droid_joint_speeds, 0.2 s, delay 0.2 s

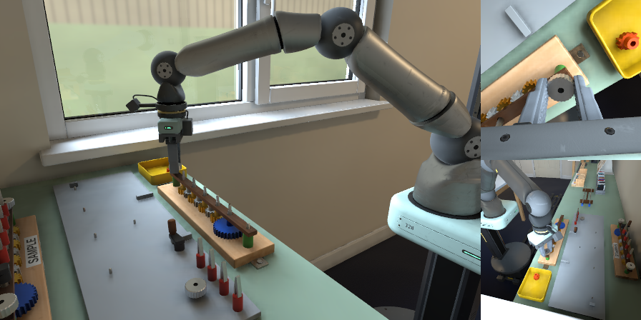R joints 31 47 -6 60 5 72 -6, 586 -371 870, 0 0 -100, -51 -86 0, 28. Torso joints 386. Camera 863 333 1143, -52 -79 -33, -84 55 0

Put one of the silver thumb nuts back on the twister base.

[-0.21, 0.05, -0.42, -0.01, 0.33, 0.04, 1.94, 1.00, 0.000]
